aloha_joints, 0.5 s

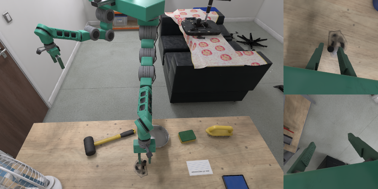R joints -6 8 93 17 106 164 112, 520 -177 228, 0 0 -100, 0 -100 0, 104. L joints 40 41 27 28 154 84 161, 569 716 37, 29 28 -91, 70 -71 0, 42. Torso joints 334. Base. Camera 801 918 908, -50 -47 -73, -68 74 -1
[0.691, 0.707, 0.463, 0.484, 2.682, 1.468, 2.806, 0.40, -0.113, 0.142, 1.632, 0.288, 1.842, 2.865, 1.955, 1.00, 0.334, 0.000, 0.000, 0.000]

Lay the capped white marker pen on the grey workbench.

[0.691, 0.752, 0.403, 0.453, 2.702, 1.414, 2.826, 0.00, -0.113, 0.142, 1.631, 0.288, 1.842, 2.865, 1.955, 1.00, 0.334, 0.000, 0.000, 0.000]
